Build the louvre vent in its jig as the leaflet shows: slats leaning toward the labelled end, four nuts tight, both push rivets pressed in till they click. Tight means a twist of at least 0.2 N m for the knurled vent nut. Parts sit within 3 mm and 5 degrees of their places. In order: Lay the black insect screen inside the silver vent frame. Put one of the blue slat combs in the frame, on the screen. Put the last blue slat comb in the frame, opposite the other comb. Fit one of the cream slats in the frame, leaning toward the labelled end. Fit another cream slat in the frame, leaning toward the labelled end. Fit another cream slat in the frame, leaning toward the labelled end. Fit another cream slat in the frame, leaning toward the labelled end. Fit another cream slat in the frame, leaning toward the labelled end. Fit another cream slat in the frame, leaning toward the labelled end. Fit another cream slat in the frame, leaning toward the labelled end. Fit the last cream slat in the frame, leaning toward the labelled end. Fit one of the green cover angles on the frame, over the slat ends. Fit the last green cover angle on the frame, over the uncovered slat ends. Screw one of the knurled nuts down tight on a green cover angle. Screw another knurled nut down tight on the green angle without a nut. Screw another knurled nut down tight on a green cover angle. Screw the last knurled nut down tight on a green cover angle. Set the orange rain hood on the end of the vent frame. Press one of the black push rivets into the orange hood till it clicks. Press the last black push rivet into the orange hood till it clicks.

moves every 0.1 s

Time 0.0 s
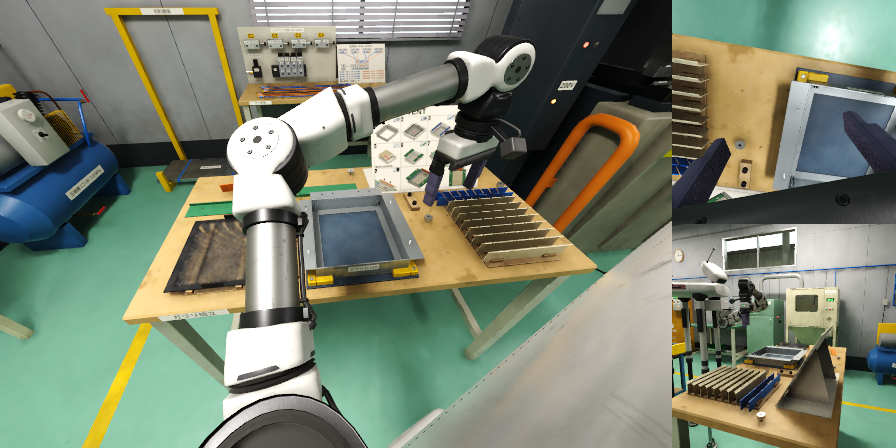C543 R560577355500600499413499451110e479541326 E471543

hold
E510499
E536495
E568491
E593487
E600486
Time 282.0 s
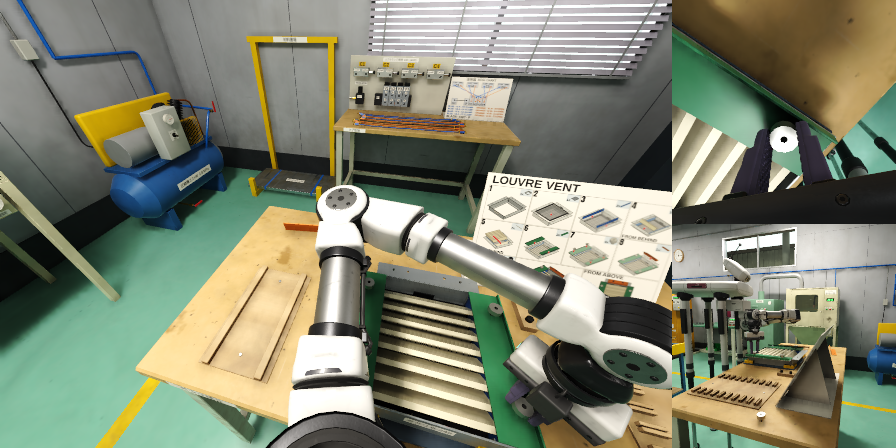C539 R576620280500600500555500417024e505566336 E500539

R499500500500552500500
R499500500500552500500
R499500500501551500500e503516502
R499500500501551500500
R499500500501552500500e501502500
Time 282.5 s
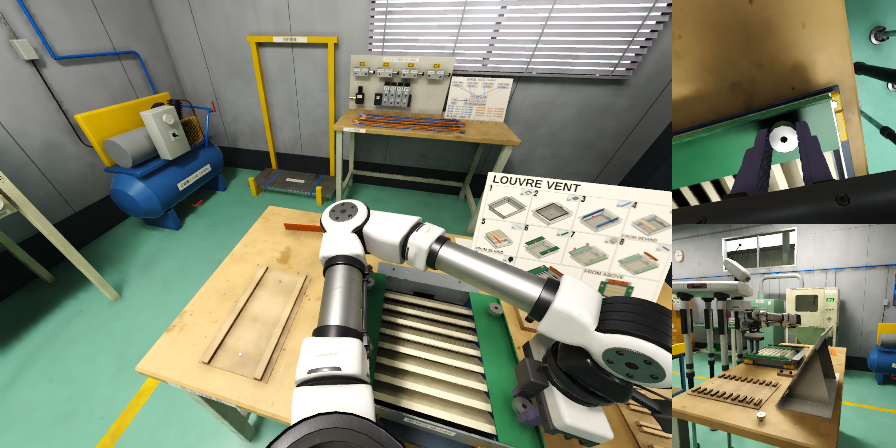C539 R576620280500600500460500408024e507574336 E500539

R499500500501552501500e499492500
R499500500501552501500
R499500500500552500500
R499500500500552500500e499500500
R499500500500551500500e499494499
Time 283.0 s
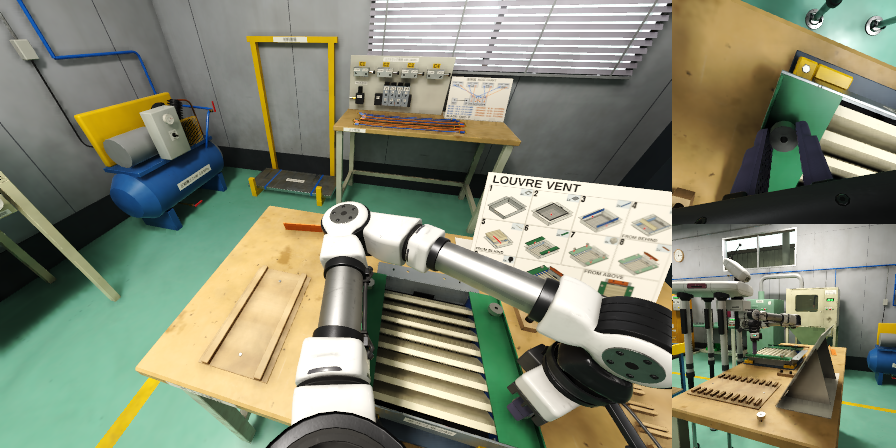C539 R576620279500600500403500476024e507574336 E500539

R499500500501551500500
R499500500501551500500
R499500500500552500500e501501499
R499500500500552501500e498493500
R499500500501551501500
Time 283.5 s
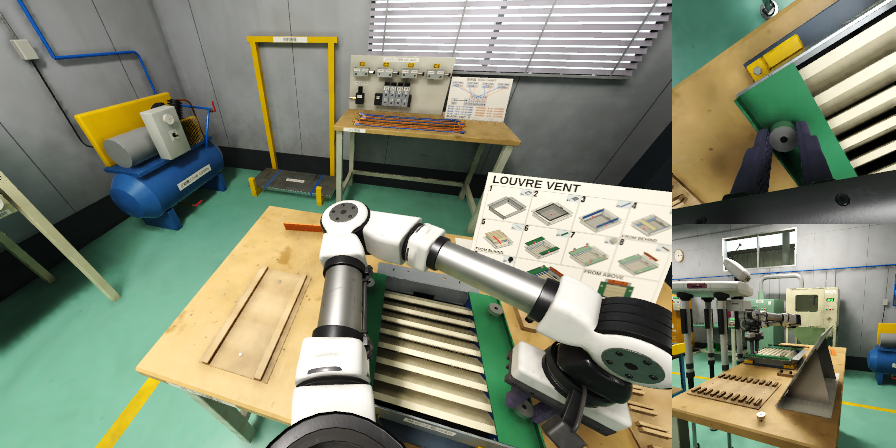C539 R576620280500600500421500562024e507573336 E500539

R499500500501551500500
R499500500500550500500e500503500
R500500500500494500500e500499500
hold
hold
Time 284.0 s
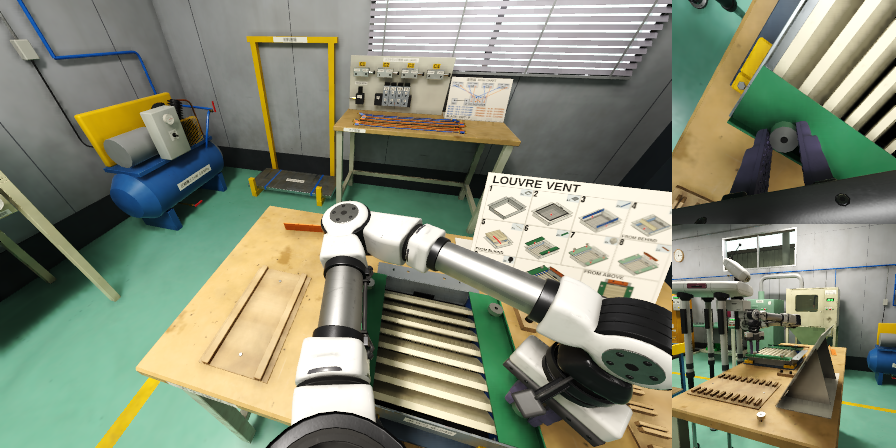C539 R576620280500600500445500583025e507574337 E500539

hold
hold
R500500500500500500516
hold
hold
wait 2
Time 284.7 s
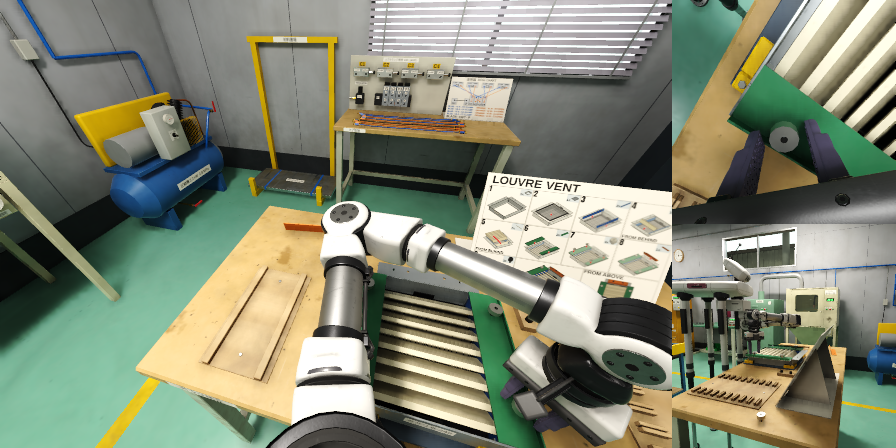C539 R576620280500600500443500582040e507574336 E500539

hold
R500488500
R500476500
R500473500e498475497
R500478500e495470496
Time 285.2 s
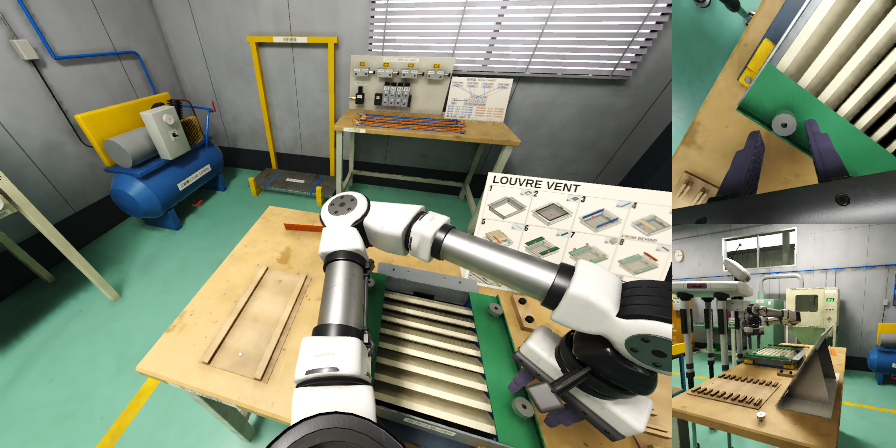C539 R575612280500600500443500582040e507569336 E500539

R500487500e496477496
hold
hold
hold
hold
B499497500
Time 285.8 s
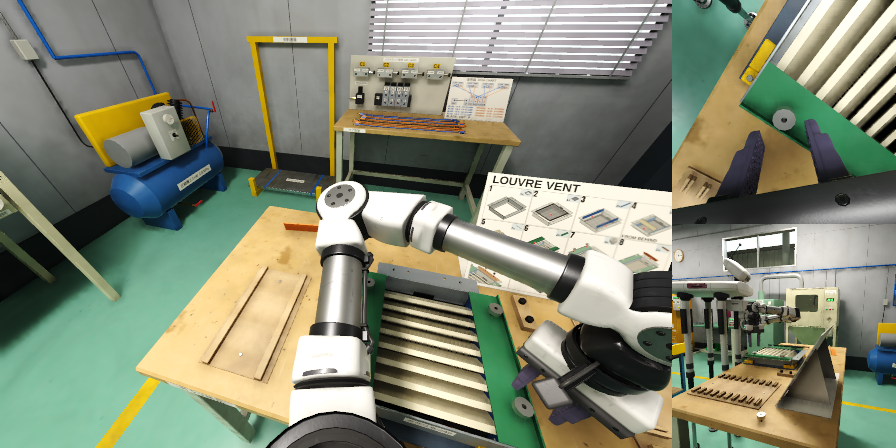C539 R576610280500600500443500582040e506563335 E500539

B498491500
B497484500
B495478501
B494473501
B493468501
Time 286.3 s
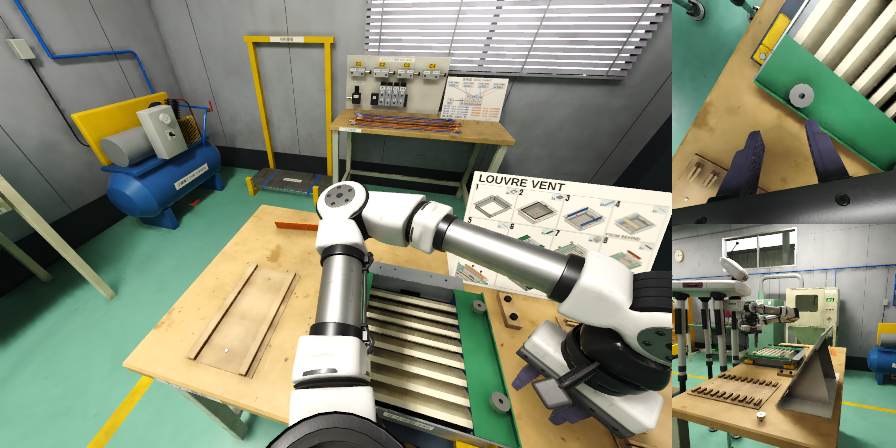C539 R576610280500600500443500582040e504563335 E500539

B492464501
B491460501
B491458501
B491457501
B490457501
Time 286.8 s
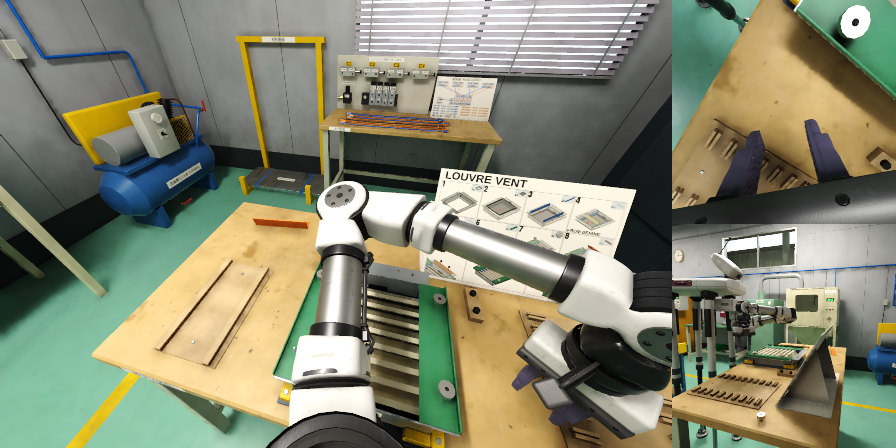C539 R575610280500600500443500582040e504563335 E500539

B490458501
B491460501
B492463501
B493466501
B494471501
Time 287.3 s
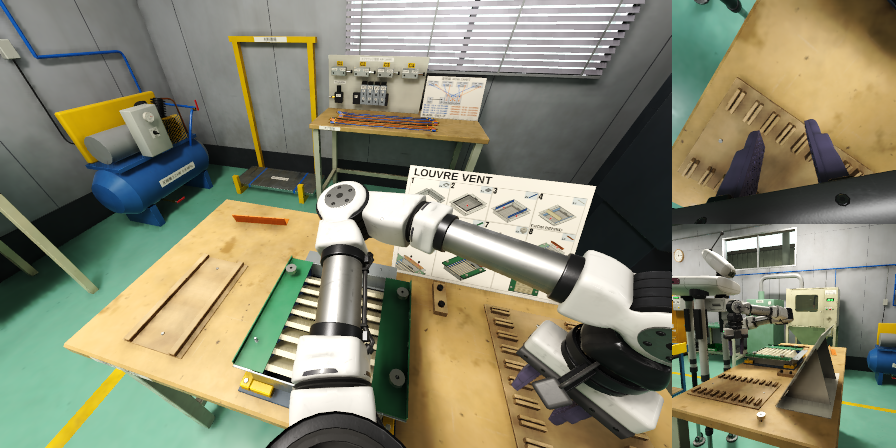C539 R575610280500600500443500582040e504563335 E500539

B495476500
B496482500
B497488500
hold
hold
